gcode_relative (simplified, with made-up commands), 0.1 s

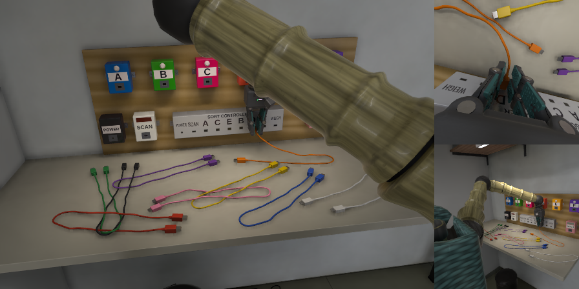R 321 -953 102, 3 -13 -99, 98 18 0, 16. Base. Camera 386 39 527, 6 -89 -44, -100 -6 -3

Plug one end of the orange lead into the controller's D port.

G91 G1 X0.6 Y-3.0 Z-0.5 A0.0 B0.0 C0.0 S0.2
